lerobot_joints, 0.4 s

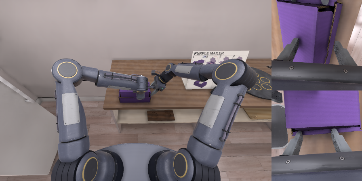R joints 10 47 14 85 -2 49 -90, 538 -117 883, -1 48 -88, 100 1 0, 61. L joints -2 58 46 101 -90 65 2, 498 -28 903, 43 0 -90, -90 -1 -43, 76. Torso joints 504. Base. Head 0 52. Camera 47 -1 1511, 61 0 -79, 0 -100 0
{"right_j1.pos": 10.5, "right_j2.pos": 46.7, "right_j3.pos": 14.1, "right_j4.pos": 85.1, "right_j5.pos": -2.3, "right_j6.pos": 49.5, "right_j7.pos": -90.0, "right_grip.pos": 55, "left_j1.pos": -2.1, "left_j2.pos": 58.0, "left_j3.pos": 45.9, "left_j4.pos": 101.1, "left_j5.pos": -89.6, "left_j6.pos": 64.7, "left_j7.pos": 1.8, "left_grip.pos": 69, "t1.pos": 504.2, "forward.pos": 0.0, "left.pos": 0.0, "turn_left.pos": 0.0, "pan.pos": 0.0, "tilt.pos": 52.0}

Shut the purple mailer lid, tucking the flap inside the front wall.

{"right_j1.pos": 10.2, "right_j2.pos": 47.2, "right_j3.pos": 13.6, "right_j4.pos": 85.4, "right_j5.pos": -2.9, "right_j6.pos": 48.6, "right_j7.pos": -89.8, "right_grip.pos": 55, "left_j1.pos": -2.5, "left_j2.pos": 60.6, "left_j3.pos": 43.5, "left_j4.pos": 104.7, "left_j5.pos": -94.0, "left_j6.pos": 63.1, "left_j7.pos": 8.1, "left_grip.pos": 69, "t1.pos": 504.1, "forward.pos": -0.1, "left.pos": -0.1, "turn_left.pos": 0.0, "pan.pos": -0.1, "tilt.pos": 52.0}
